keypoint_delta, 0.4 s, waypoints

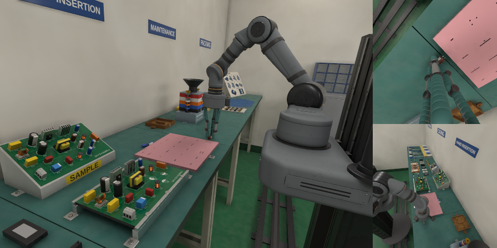R 134 329 953, 0 100 0, -41 0 -91, 19. Base. Camera 353, 1 28 96, 100 -5 0

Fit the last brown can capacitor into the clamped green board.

R487461474499499493522498496 B500500500
